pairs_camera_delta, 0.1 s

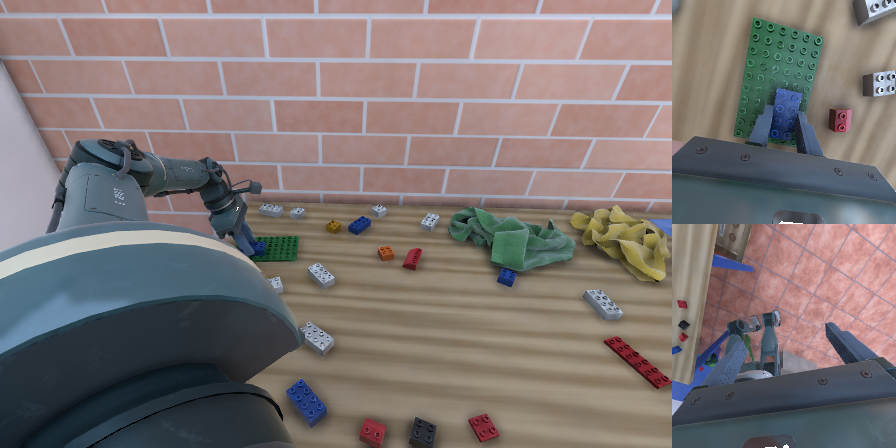R 421 224 -30, 0 82 57, 59 45 -66, 110. L -214 54 819, 34 77 54, 3 56 -83, 30. Base. Head 53 34. Camera 534, 0 -83 -56

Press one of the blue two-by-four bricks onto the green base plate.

R: position x=+0 y=+0 z=+1 | L: position x=+0 y=+2 z=+1 rotation rx=-0.3 ry=-0.1 rz=+0.2 grip=-30 | base forward=+0 left=+0 turn_left=+0.0 | head pan=+0.4 tilt=+0.0
